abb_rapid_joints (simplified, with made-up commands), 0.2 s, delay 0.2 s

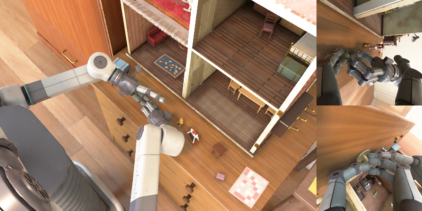R joints 14 33 -41 104 56 -32 -78, 533 -63 23, 42 73 -54, -40 69 61, 0, tips 0 -6 129, 12 6 131, -12 5 130. L joints 11 0 -15 81 -116 55 -93, 533 -73 75, 31 -85 -43, -5 -46 89, 118, tips 0 68 145, 12 -67 147, -12 -67 147. Torso joints 210. Camera 176 -462 948, 35 37 -86, 71 -70 -1
T_ROB_R: MoveAbsJ [14.4,32.9,-41.4,103.8,55.9,-32.3,-78.2], v10, fine, tool0;
T_ROB_R: g_MoveTo 0.0;
T_ROB_R: Set_thumb [0.0,-6.1,129.0];
T_ROB_R: Set_index [11.5,6.0,130.7];
T_ROB_R: Set_middle [-11.5,4.5,129.6];
T_ROB_L: MoveAbsJ [11.0,-0.5,-14.6,81.1,-115.7,55.3,-93.2], v10, fine, tool0;
T_ROB_L: g_MoveTo 118.0;
T_ROB_L: Set_thumb [0.0,68.1,145.4];
T_ROB_L: Set_index [11.5,-67.1,146.6];
T_ROB_L: Set_middle [-11.5,-66.9,146.6];
Set_torso [209.7];

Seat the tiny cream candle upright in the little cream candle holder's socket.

T_ROB_R: MoveAbsJ [14.3,33.0,-41.4,103.9,55.9,-32.4,-78.1], v10, fine, tool0;
T_ROB_R: Set_thumb [0.0,-4.1,128.0];
T_ROB_R: Set_index [11.5,3.3,129.5];
T_ROB_R: Set_middle [-11.5,3.9,128.7];
T_ROB_L: MoveAbsJ [11.0,-0.5,-14.5,80.7,-115.5,55.2,-93.8], v20, fine, tool0;
T_ROB_L: g_MoveTo 124.9;
T_ROB_L: Set_thumb [0.0,67.9,145.1];
T_ROB_L: Set_index [11.5,-67.5,146.5];
T_ROB_L: Set_middle [-11.5,-80.4,141.5];
